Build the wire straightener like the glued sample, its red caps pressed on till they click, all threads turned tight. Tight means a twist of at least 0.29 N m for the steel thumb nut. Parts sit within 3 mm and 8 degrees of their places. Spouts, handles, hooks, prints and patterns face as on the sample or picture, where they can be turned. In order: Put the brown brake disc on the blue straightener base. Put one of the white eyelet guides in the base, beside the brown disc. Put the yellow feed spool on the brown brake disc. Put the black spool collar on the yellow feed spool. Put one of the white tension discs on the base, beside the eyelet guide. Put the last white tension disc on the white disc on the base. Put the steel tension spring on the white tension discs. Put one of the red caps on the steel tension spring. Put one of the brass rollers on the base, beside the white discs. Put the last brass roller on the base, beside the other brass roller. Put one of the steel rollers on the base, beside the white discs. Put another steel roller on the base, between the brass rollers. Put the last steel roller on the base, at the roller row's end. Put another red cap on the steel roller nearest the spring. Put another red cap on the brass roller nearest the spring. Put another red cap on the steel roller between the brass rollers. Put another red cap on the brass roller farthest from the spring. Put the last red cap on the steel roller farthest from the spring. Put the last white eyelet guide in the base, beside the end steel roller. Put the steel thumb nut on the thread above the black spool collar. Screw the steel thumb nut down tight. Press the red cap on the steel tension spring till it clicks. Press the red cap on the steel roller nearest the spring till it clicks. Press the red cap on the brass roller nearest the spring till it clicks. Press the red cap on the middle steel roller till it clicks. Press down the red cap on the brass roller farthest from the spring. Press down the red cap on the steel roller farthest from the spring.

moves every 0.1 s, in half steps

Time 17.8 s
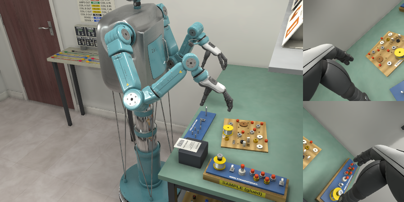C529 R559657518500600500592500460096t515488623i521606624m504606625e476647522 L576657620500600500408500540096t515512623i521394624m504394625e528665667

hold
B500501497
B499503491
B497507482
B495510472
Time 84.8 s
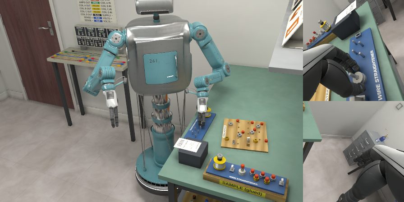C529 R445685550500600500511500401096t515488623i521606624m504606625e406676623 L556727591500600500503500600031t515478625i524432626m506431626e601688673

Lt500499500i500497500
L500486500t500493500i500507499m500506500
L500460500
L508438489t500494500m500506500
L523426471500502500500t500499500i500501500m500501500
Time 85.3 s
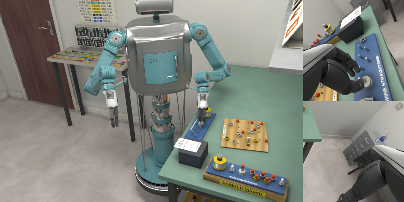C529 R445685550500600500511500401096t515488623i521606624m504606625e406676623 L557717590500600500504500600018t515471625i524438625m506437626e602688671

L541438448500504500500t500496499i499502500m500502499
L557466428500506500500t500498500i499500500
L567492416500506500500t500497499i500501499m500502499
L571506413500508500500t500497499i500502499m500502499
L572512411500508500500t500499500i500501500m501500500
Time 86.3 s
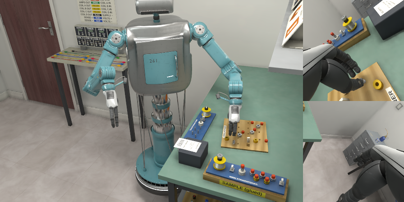C529 R445685550500600500511500401096t515488623i521606624m504606625e406676623 L588717550500600500515500599014t515467625i524438626m506439625e608676644

L520532475t500501500
L507518493
hold
hold
L500500500
L500502500
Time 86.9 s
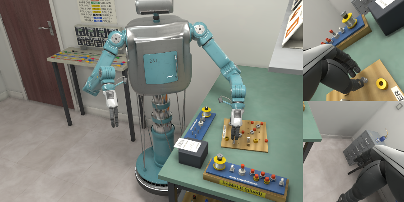C529 R445685550500600500511500401096t515488623i521606624m504606625e406676623 L591721547500600500516500599015t515468625i523438626m506438626e607676642

L500516498
L500532498
L500536500
L500532500
L500518500
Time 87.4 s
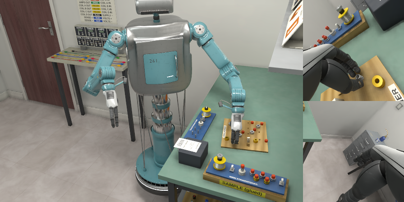C529 R445685550500600500511500401096t515488623i521606624m504606625e406676623 L591728547500600500516500599015t515468625i523438626m506438626e605677642

hold
hold
Lt500496500i500504500m500503500
Lt500494500i500506500m500506500
L500502500i500507500
Lt500495500i500507500m500506500
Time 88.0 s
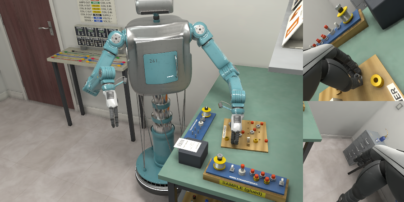C529 R445685550500600500511500401096t515488623i521606624m504606625e406676623 L591728547500600500516500599007t515465625i524442626m507443626e605677642

Lt500498499i500503499m500501499
Lt501494498i499503498m500502498
L500498502
L497478506m500501499
L490458512500502500500t501495499
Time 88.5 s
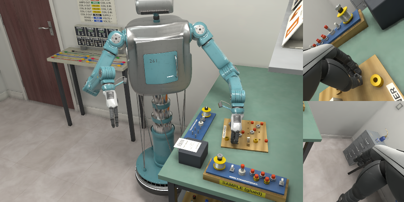C529 R445685550500600500511500401096t515488623i521606624m504606625e406676623 L591727547500600500516500599005t515464625i524443626m507444625e605677642

L472452534500508500500
L456456558500514500500
L443464574502520500500
L440470579502522500500
L438476581502522500500
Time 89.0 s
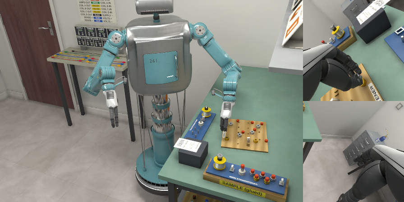C529 R445685550500600500511500401096t515488623i521606624m504606625e406676623 L579716562500600500529500596005t515464625i524443626m507443625e611677652

L438476581500522500500
L438478581500522500500
L438478581502522502500
L438484579502522502500
L441492573502518500500
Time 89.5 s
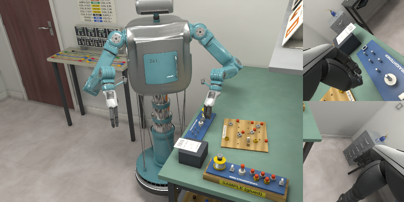C529 R445685550500600500511500401096t515488623i521606624m504606625e406676623 L563711583500600499547501588005t515464625i524443626m507443625e615677663

L456508558502512500500
L471520538502508500500
L487516518
hold
hold
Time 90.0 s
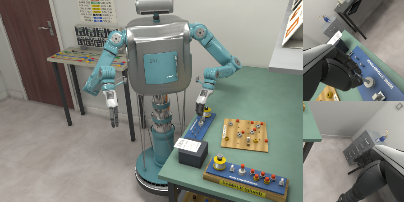C529 R445685550500600500511500401096t515488623i521606624m504606625e406676623 L556713592500600500553500585005t515464625i524443626m507443625e614678667

hold
L500512498
L500524498
L500530500
L500528500
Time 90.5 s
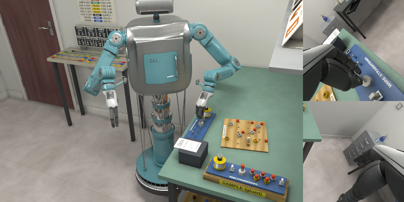C529 R445685550500600500511500401096t515488623i521606624m504606625e406676623 L556718592500600501553499585005t515464625i524443626m507443625e614679668

L500532500
L500534500
L500522500
L500508500
hold
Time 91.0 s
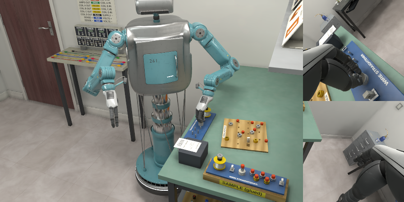C529 R445685550500600500511500401096t515488623i521606624m504606625e406676623 L556723592500600500553500585005t515464625i524443626m507443625e612680669

hold
hold
Lt500498499i500502499m500501500
L500502500t500501500i500501500m500501500
Li500499500m500499500
Lt500501500i500498500m500498500
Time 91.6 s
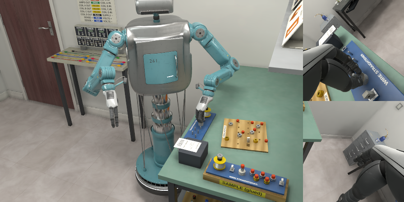C529 R445685550500600500511500401096t515488623i521606624m504606625e406676623 L556723592500600500553500585007t515465625i524442626m507443625e612680670

Lt500502500i500497500m500497500
Lt500503500i500497500m500496500
Lt500504500i500496500
Lt500502500i500498500
L500486500t500502500i500497500m500497500
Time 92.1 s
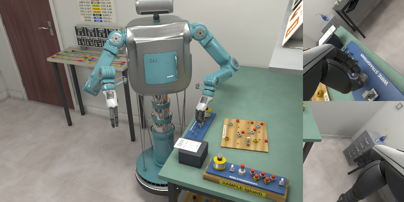C529 R445685550500600500511500401096t515488623i521606624m504606625e406676623 L556723592500600500553500585015t515469625i524438626m507439625e612680670

L500464500m500498500
L514448490500496500500
L540442476500490500500
L565454462500482500500
L581478451500478500500
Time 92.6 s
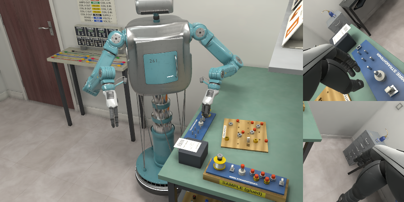C529 R445685550500600500511500401096t515488623i521606624m504606625e406676623 L566711586500600500545500590018t515470625i524436626m507437625e617676666

L588496446500476500500
L590504444500474500500
L592506446498472500500
L590508446498470500500
L590508446500470500500
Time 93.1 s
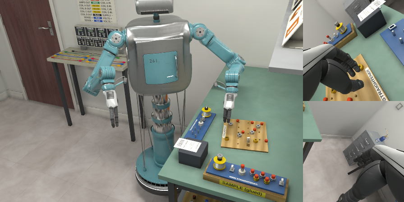C529 R445685550500600500511500401096t515488623i521606624m504606625e406676623 L590713572499600500521500598018t515470625i524436626m507437625e619672664

L590508444500470500500
L590508446500470498500
L590508446498470498500
L590508446498470498500
L590508446500472500500
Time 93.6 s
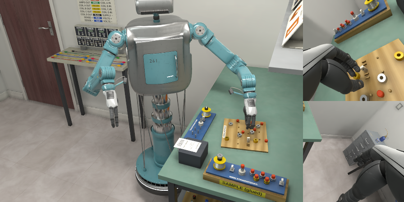C529 R445685550500600500511500401096t515488623i521606624m504606625e406676623 L614715558500600500494500600018t515470625i524436626m507437625e618672655

L588512448500474500500
L586518447498476498500
L570526457498482498500
L547532471498488498500
L525528486500494498500
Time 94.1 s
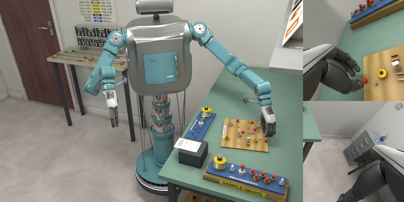C529 R445685550500600500511500401096t515488623i521606624m504606625e406676623 L631720547499600500478500598018t515470625i524436626m507437625e614669642

L509516493
hold
hold
hold
L500516500
L500532500
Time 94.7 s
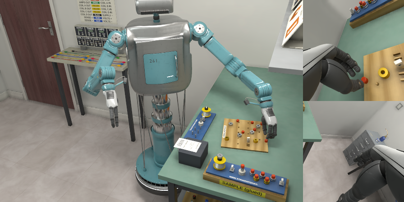C529 R445685550500600500511500401096t515488623i521606624m504606625e406676623 L632723547500600500477500597018t515470625i524436626m507437625e612669640

L500536500
L500532500
L500518500
L500506500
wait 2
Lt500493500i500506500m500505500
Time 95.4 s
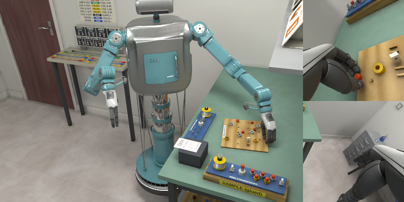C529 R445685550500600500511500401096t515488623i521606624m504606625e406676623 L632729547500600500478500597018t515470625i524436626m507437625e611671639

hold
Lt500493500i500506500m500505500
Lt500498500i500507500m500505500
Lt501495498i499503499m500502499
Lt501492497i499503498
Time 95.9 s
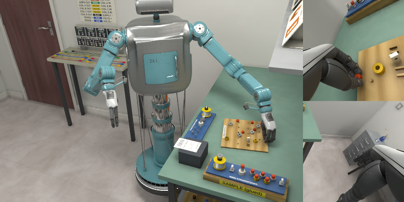C529 R445685550500600500511500401096t515488623i521606624m504606625e406676623 L632729547500600500478500597008t514466625i525443627m507442626e611671639

L495488503i499501498
L489466506500502500500t501493498m499502499
L471452517498508500500i499504499
L439454536500516500500
L416466551500522500500
